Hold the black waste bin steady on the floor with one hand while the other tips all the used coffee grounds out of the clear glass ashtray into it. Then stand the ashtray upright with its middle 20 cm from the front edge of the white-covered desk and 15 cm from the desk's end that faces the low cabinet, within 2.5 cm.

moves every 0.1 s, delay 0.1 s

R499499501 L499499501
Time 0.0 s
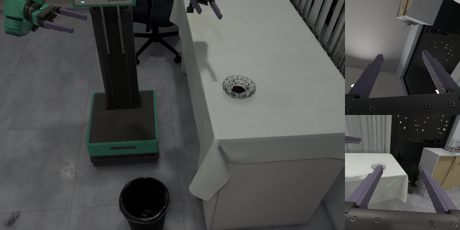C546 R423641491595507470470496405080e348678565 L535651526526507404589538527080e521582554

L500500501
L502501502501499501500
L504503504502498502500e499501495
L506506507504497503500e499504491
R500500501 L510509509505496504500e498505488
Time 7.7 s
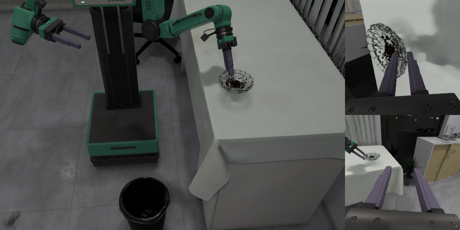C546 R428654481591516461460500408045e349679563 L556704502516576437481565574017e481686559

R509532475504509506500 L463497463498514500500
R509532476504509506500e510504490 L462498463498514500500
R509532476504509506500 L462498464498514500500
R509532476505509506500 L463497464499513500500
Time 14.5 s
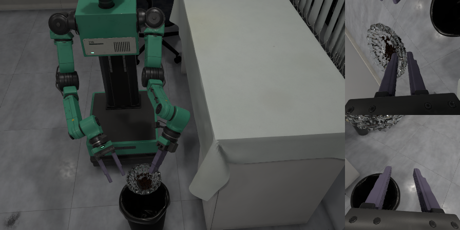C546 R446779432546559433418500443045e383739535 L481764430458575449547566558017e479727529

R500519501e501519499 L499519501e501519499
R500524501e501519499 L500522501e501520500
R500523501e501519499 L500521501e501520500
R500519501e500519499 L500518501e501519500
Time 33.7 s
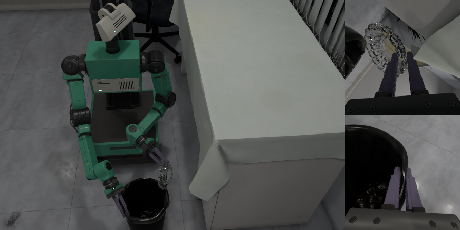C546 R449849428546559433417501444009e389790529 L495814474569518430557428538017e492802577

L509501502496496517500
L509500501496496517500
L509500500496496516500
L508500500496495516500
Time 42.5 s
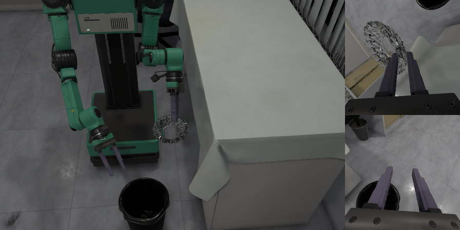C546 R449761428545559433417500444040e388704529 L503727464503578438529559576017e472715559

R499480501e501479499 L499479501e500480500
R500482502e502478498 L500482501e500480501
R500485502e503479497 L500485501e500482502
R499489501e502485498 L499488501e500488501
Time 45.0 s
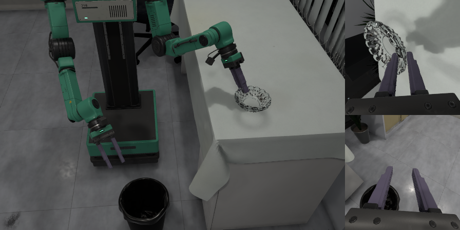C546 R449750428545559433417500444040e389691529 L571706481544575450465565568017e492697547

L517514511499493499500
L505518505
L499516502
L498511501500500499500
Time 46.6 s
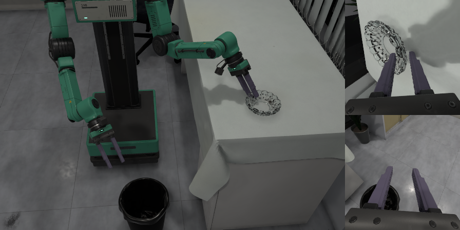C546 R449750428545559433417500444040e389691528 L580716485550574456458566563027e492698549

L498500501
L494495505
L490487509
L486478512
L484473513e496502502
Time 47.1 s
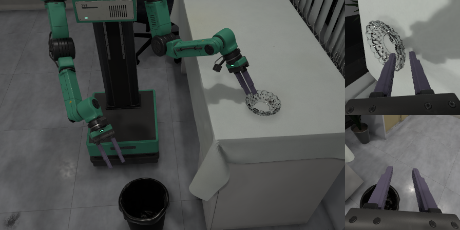C546 R450750428545559433417500444040e389691528 L577712488550575456458565563027e491698550

L484471513e498501501
L485471513
L487474511
L489478509
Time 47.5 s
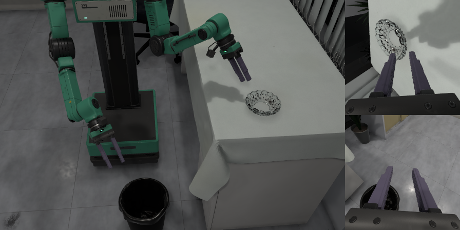C546 R449750428545559433417500444040e389691529 L570700494550574456458565563027e489699550

L494487505
L498495502
hold
hold
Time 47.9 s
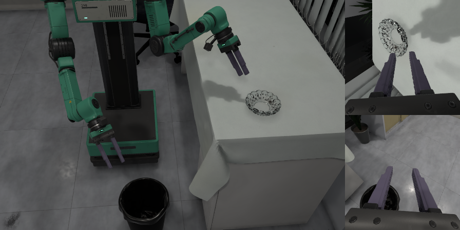C546 R449750428545559433417500444040e389691528 L568696495550575456458565563027e489698549

hold
hold
L498499501
hold
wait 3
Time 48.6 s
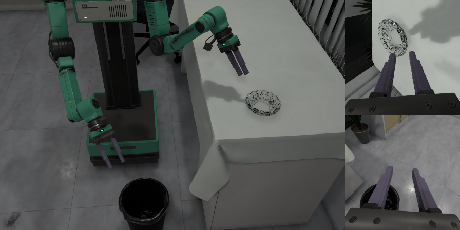C546 R449750428545559433417500444040e389691528 L568696495550575456458565563027e489698549

hold
hold
hold
hold
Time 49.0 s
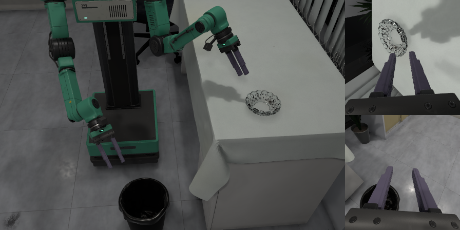C546 R449750428545559433417500444040e389691528 L568696495550575456458565563027e489698549

hold
hold
hold
hold
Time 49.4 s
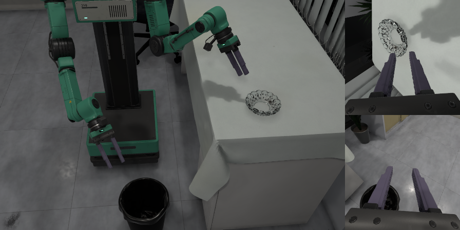C546 R449750428545559433417500444040e389691528 L568696495550575456458565563027e489698549

done
